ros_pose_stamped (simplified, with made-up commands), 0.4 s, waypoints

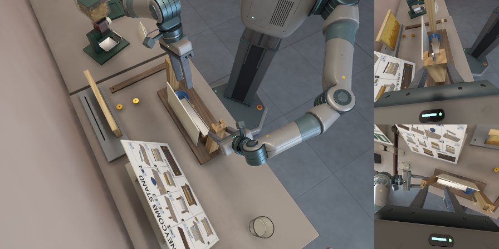R 637 -189 493, 17 30 -94, -47 -81 -34, 53. L 660 -23 255, -41 -58 -71, -81 59 -1, 54. Base. Camera 1086 12 1178, -39 -16 -91, -40 91 1
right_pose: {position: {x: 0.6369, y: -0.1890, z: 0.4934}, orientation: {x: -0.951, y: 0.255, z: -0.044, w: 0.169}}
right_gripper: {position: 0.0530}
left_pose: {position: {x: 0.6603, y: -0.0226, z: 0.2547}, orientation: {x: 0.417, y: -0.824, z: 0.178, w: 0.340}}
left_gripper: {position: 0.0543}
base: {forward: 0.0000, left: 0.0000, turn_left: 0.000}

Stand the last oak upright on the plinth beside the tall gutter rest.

right_pose: {position: {x: 0.6370, y: -0.1891, z: 0.4930}, orientation: {x: -0.951, y: 0.255, z: -0.044, w: 0.168}}
left_pose: {position: {x: 0.6630, y: -0.0243, z: 0.2527}, orientation: {x: 0.418, y: -0.824, z: 0.175, w: 0.340}}
left_gripper: {position: 0.0444}
base: {forward: 0.0003, left: -0.0001, turn_left: 0.000}
